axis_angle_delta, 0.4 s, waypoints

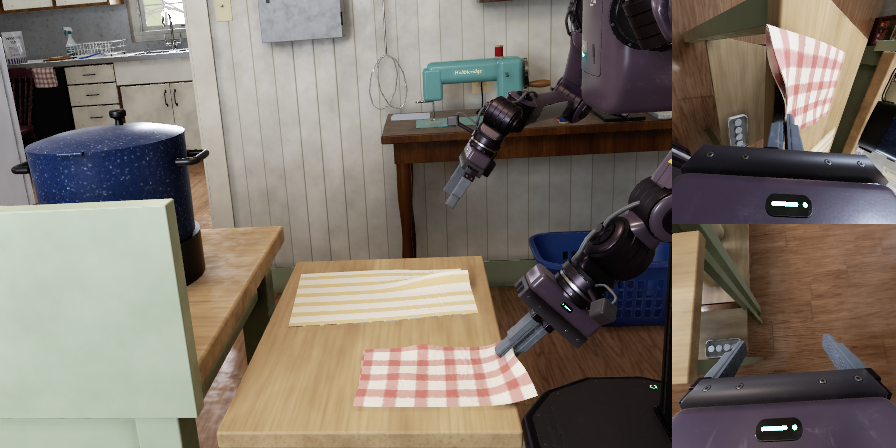R 403 -121 794, 56 0 -83, 0 -100 0, 110. L 351 533 741, 71 0 -70, 70 1 71, 3. Camera 449 1464 1224, 13 -95 -29, -99 -11 -8

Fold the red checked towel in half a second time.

right position: 0.0 0.0 0.0
left position: 0.9 0.0 1.3; rotation: 0.04 1.00 -0.03 16.4; gripper: 0.0
